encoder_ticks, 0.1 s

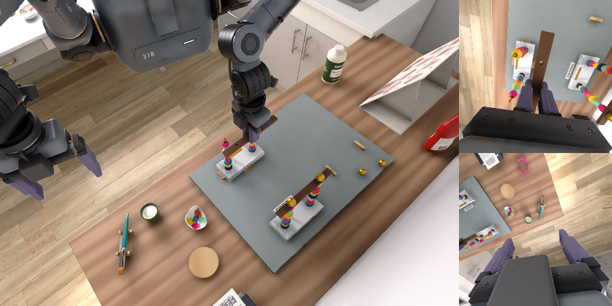R joints 148 -6 142 69 84 67 -128, 530 -313 432, 0 0 -100, 0 -100 0, 94. L joints 126 21 -114 106 -71 29 97, 455 94 218, 0 0 -100, 97 26 0, 18. Torso joints 649. Base. Camera 892 -130 894, -51 18 -84, 42 91 -6
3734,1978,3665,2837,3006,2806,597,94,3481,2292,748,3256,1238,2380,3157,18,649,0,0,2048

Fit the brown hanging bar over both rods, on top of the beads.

3734,1978,3665,2837,3006,2806,597,94,3479,2293,748,3258,1239,2376,3159,0,649,0,0,2048
